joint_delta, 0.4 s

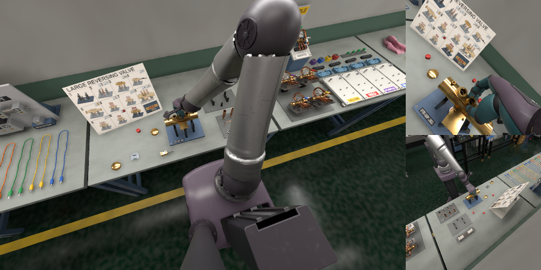R joints 16 29 31 127 41 -13 -51, 471 110 171, 0 1 -100, 96 27 0, 16, tips 15 31 124, 23 63 125, 7 62 124, -10 43 56, -22 42 51. Torso joints 813. Base. Camera 3 135 823, 44 -14 -89, -30 -95 0

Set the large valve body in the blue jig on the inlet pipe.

R511520519511480455518485t502530487i498483493m498485493r500499500l501499501 B500500500
